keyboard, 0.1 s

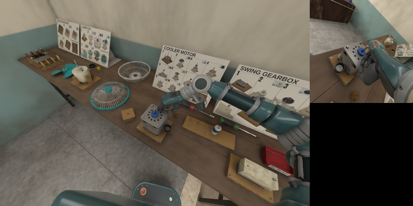R 57 452 319, -13 99 -3, -99 -13 6, 0, tips 18 38 106, 19 58 108, 7 43 67, -10 40 60, -21 39 54. Base. Camera 566, 0 76 65, 100 0 0

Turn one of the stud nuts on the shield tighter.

> k1 e5 l1
